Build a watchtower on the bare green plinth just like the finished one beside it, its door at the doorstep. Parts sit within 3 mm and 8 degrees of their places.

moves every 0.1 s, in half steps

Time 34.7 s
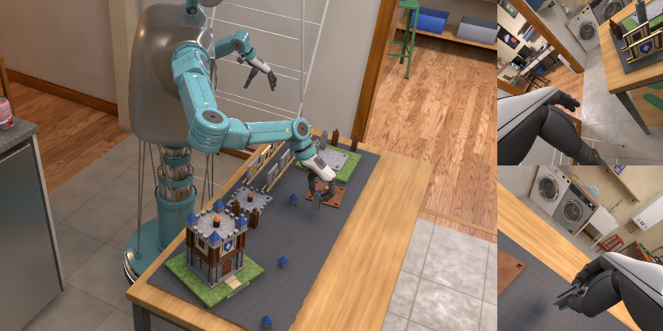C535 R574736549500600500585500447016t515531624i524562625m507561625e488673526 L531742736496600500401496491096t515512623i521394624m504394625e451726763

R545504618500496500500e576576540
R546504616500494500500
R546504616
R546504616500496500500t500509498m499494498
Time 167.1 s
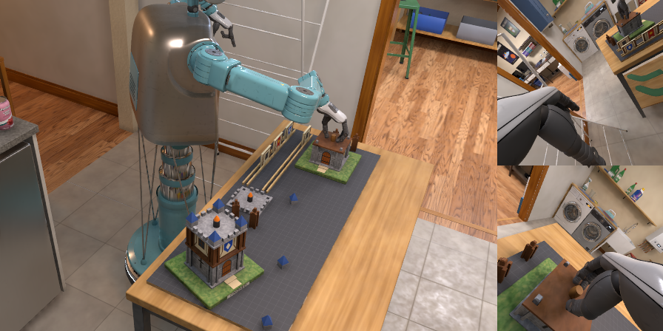C535 R596736633503600500591497458030t515524624i524570626m506570625e552675574 L488710774500600500400500508064t515508624i515400626m506457574e407703772

hold
Rm501500500
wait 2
R502498501
R505494504500500504500
R513486510501498507500
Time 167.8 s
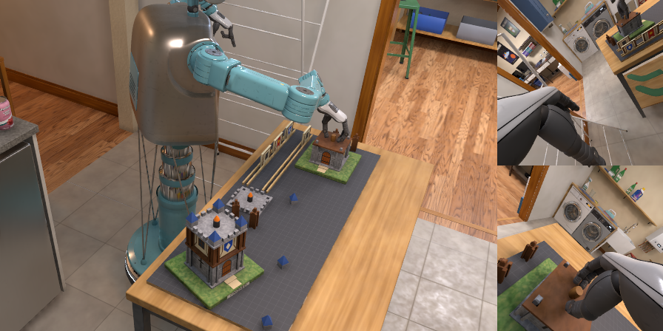C535 R596736633502600500591498458032t515523624i524570626m507570625e552675574 L488710774500600500400500508064t515508624i515400626m506457574e407703772

R528472524
R545468541499496502500
R564486558500494500500
R576510568500494500500
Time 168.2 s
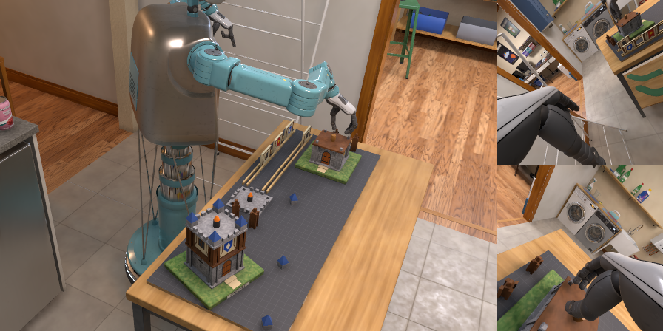C535 R605731641500600500592500460032t515523624i524570626m507570625e556673583 L488710774500600500400500507064t515508624i515400626m506457574e407703772

R578534569500494500500e519512592
R574542565501494498500
R563542555499494497500
R549534542499494497500
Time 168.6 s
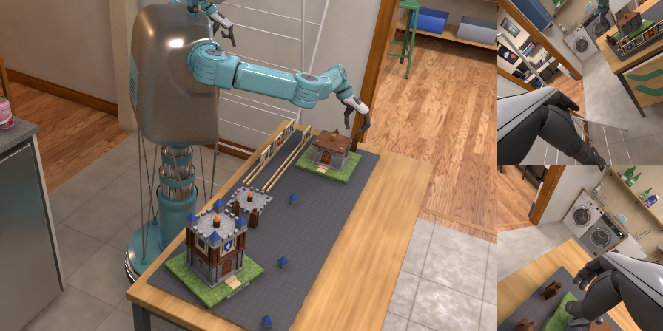C535 R620738654499600500593501464032t515523624i524570626m507570625e559677602 L488710774500600500400500507064t515508624i515400626m506457574e407703772

R529522527
R515510511
hold
R500502500
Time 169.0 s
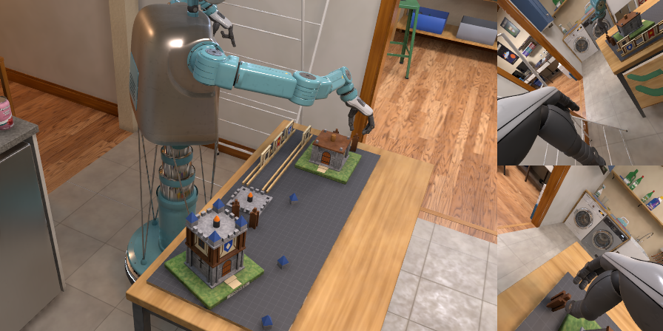C535 R625741658500600499594500466032t515523624i524570626m507570625e558679608 L488710774500600500400500508064t515508624i515400626m506457574e407703772

hold
hold
R500514500502500501500
R502528501
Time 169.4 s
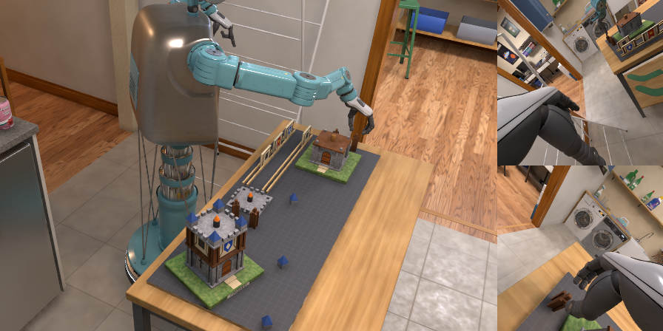C535 R624742658500600500594500466032t515523624i524570626m507570625e558679608 L488710774500600500400500508064t515508624i515400626m506457574e407703772

R502544501
R501550503
R498540499
R500520500
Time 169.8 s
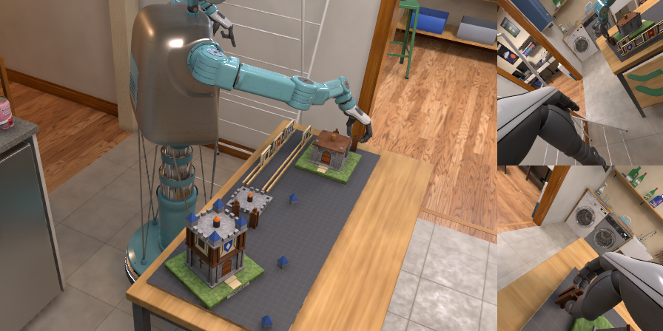C535 R625751658500600500594500466032t515523624i524570626m507570625e557684610 L488710774500600500400500507064t515508624i515400626m506457574e407703772

R500508500
hold
hold
hold
Rt500505500i500494500m500495500
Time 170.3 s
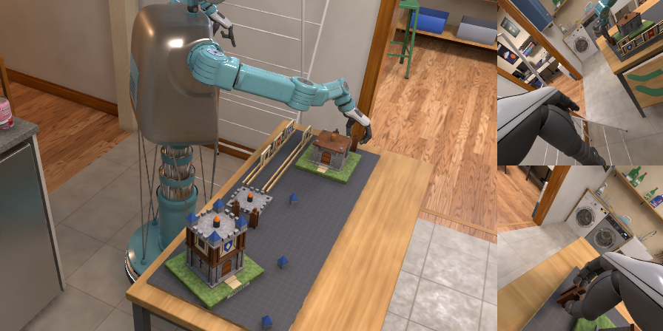C535 R625752658500600500594500466032t515524624i524570626m507570625e557685611 L488710774500600500400500508064t515508624i515400626m506457574e407703772

hold
Rt500505500i500494500m500495500
Rt500505500i500494500m500495500
Rt500504500i500494500m500495500
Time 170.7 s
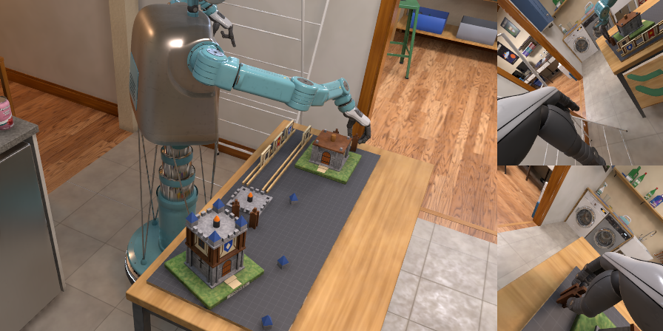C535 R625752658500600500594500466019t515529625i524563626m507563625e557685611 L488710774500600500400500508064t515508624i515400626m506457574e407703772

Rt500499500i500498500m500495500
Rt501503499i500497499m500499499
R500500500t501509497i499496498m499498498
Rt501515496i499494498m499497498
